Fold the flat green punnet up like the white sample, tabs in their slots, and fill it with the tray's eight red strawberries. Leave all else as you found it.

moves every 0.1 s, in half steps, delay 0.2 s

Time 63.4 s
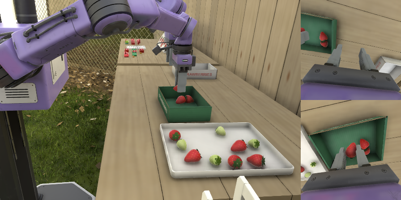C522 R524573461502600500488500599031e476504392 L523559498500600500486500599050e450493539

hold
hold
hold
hold
R502526504501498502500
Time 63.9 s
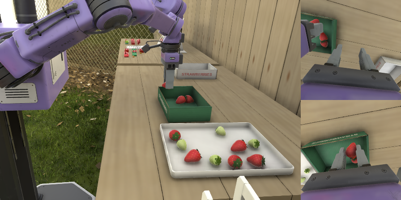C522 R519574466501600500488500599031e476502396 L523559498500600500486500599050e450493539

R506554504
R505574502e518536507
R504576500e518536506
R500560500e514530503
R500542500
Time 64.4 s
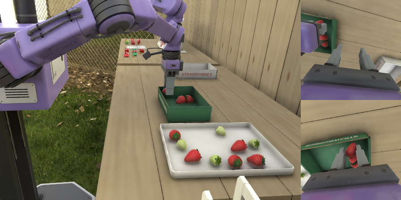C522 R519583467500600500487500599031e478507397 L523559498500600500486500599050e450493539

R498524501
R500514500500498500511
hold
R500502500500500500500
hold
